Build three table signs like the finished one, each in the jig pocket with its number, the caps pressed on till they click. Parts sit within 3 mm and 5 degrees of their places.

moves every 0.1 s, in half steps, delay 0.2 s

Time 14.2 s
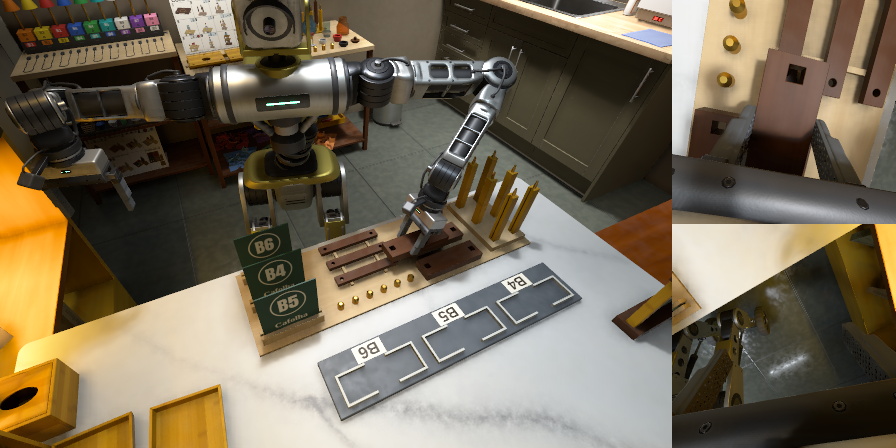C545 R376618386500600500401500484110e338588442 L544671404471595488459499591054e596587468

L468502395e482508391
L471500395
L469500396
L468502395
L468504395
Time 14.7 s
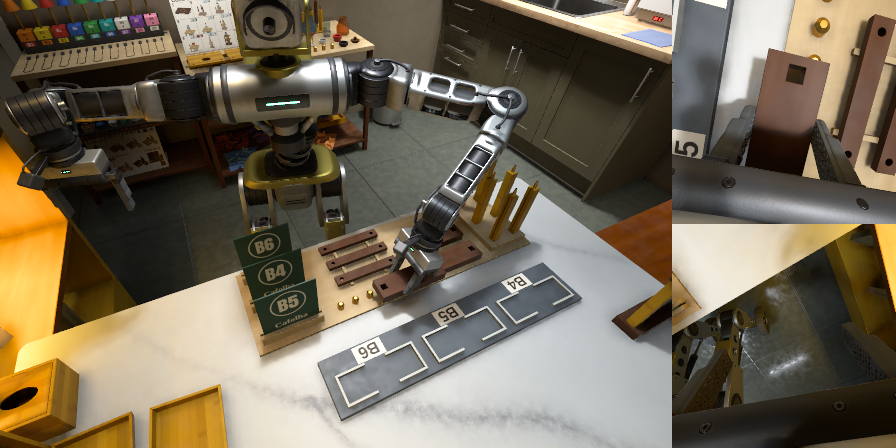C545 R376618386500600500401500484110e338588442 L536672375471595488459499591054e593591437

L469502393
L471500395
L469502396
L469502396
L469502406
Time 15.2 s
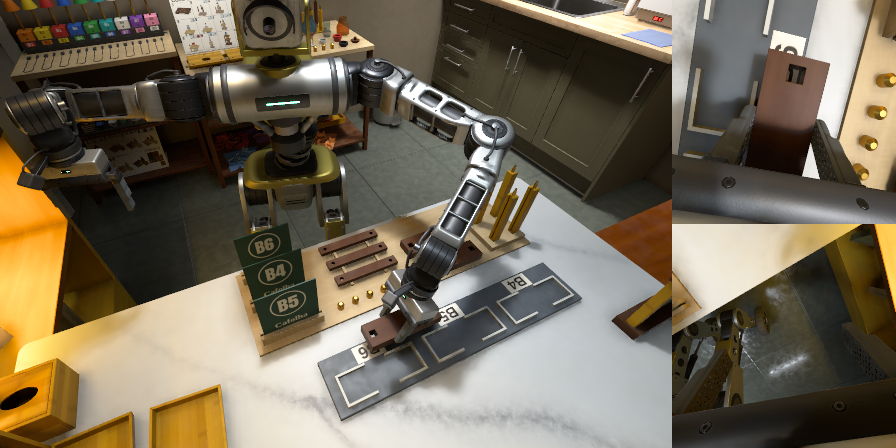C545 R376618386500600500401500484110e338587442 L527672345471595488459499591054e579596413

L467502423
L465502458
L465502492
L474500512
L483498520
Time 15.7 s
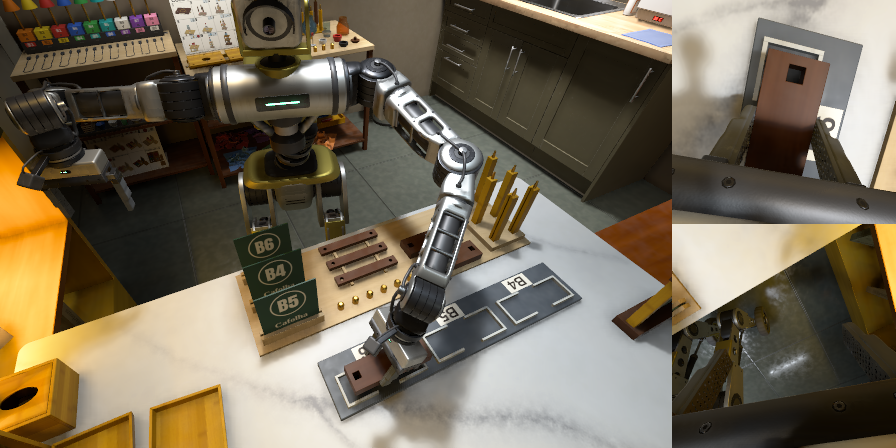C545 R376618386500600500401500484110e338587442 L517673326471595488459499591054e559600397

L493498515
hold
L502500501
hold
hold
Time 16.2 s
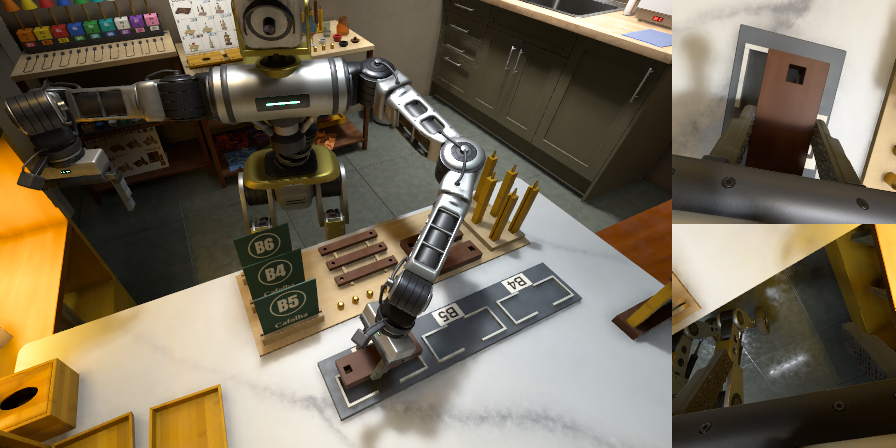C545 R376618386500600500401500484110e338587442 L514673329471595487459500591054e560600398

hold
L503502490
L505504481
L505504478
L504506480
L503508487
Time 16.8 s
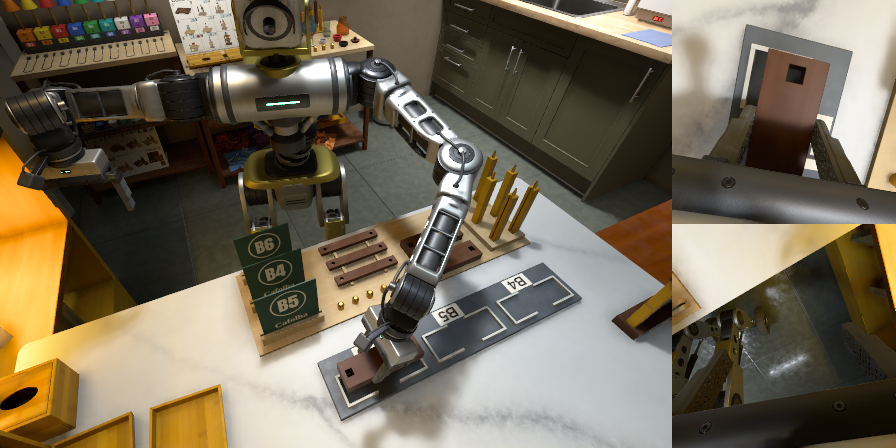C545 R376618386500600500401500484110e338587442 L514674327471595487459500591054e559600397

L502510494
L501510498
L500512500
L500514500
L500514500
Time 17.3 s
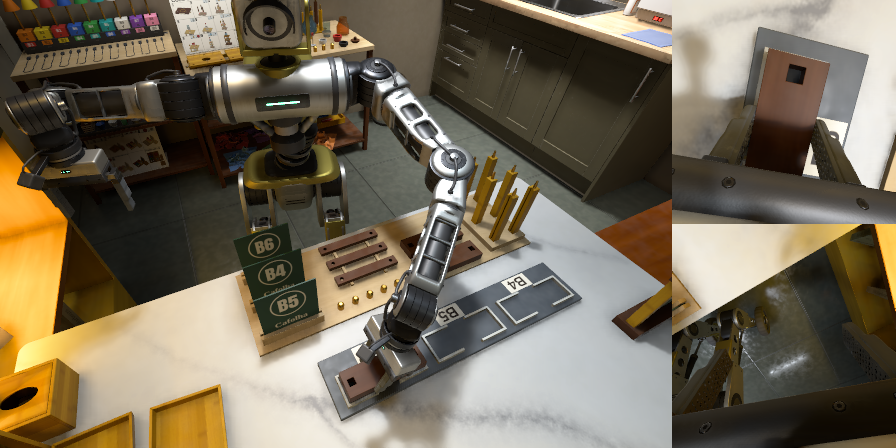C545 R376618386500600500401500484110e338587442 L515676324471595487459500591054e555602396

L500510500
hold
hold
L500504500500500500518
hold
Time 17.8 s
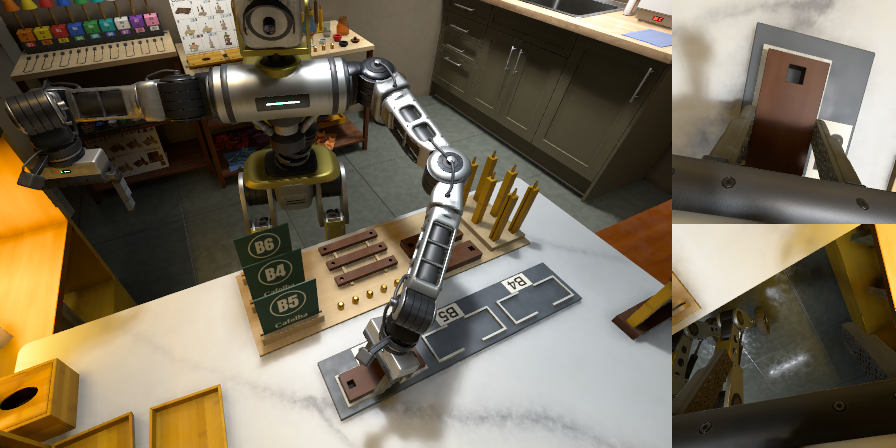C545 R376618386500600500401500484110e338587442 L515679324471595487459500591054e554604395

hold
hold
L500496500
L500484500
L503470503
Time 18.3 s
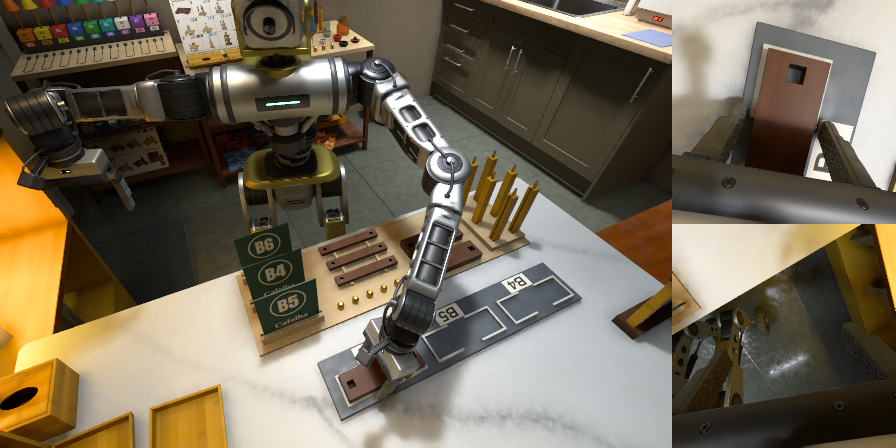C545 R376618386500600500401500484110e338588442 L515679324471595487459500591072e554604395

L514460524e544464516
L526460550501500498500e565462528
L537474575e581466549
L544490591503500497500e582476561
L547500599504500495500
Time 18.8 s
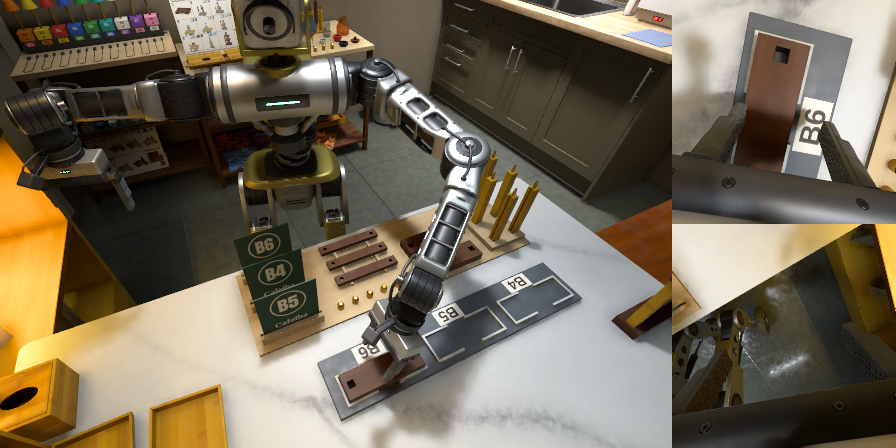C545 R376618386500600500401500484110e338587442 L519671332472595487459500591072e563598399

L547502599501500496500
L550502599501500496500
L550504599504500495500
L549504601
L547504599504502495500
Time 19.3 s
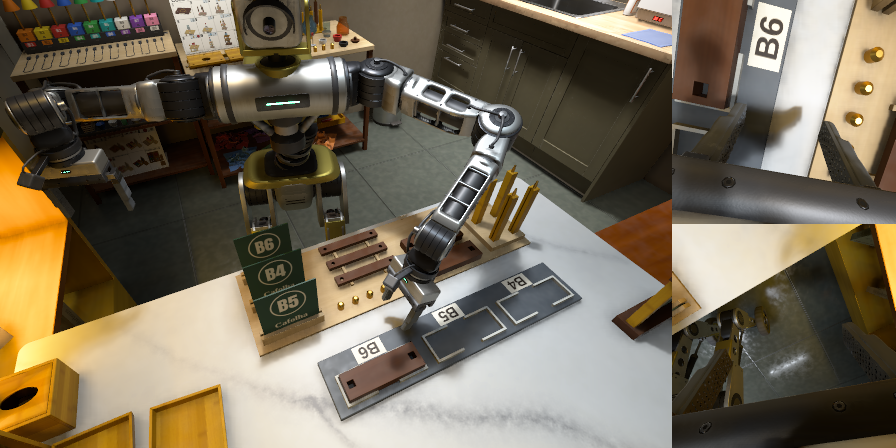C545 R376618386500600500401500484110e338587442 L532670359476596488459501591072e583592418

L549504598504502495500
L549504598504500495500
L550502599
L550502599503500497500
L549504598504500495500
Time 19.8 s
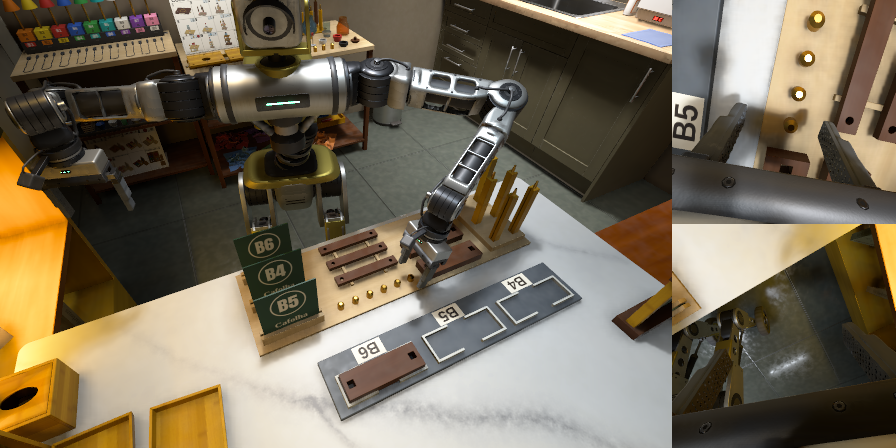C545 R376618386500600500401500484110e338587442 L545671386480597491459500591072e594590443

L547504597504500495500
L542502587501500496500
L536502572501500496500
L526502550e490492556
L516502531e492498535
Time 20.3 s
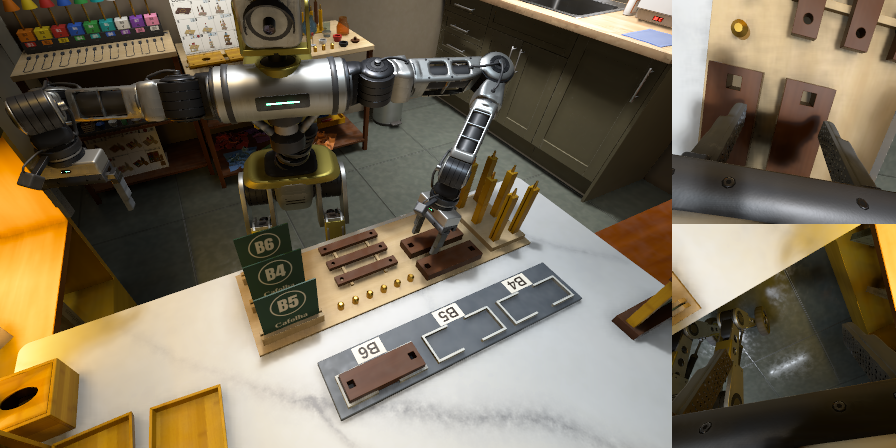C545 R376618386500600500401500484110e338587442 L558672412483598492459501591072e595585472

L507500514e496500515
Le500500500
L500500500501500498500
hold
hold
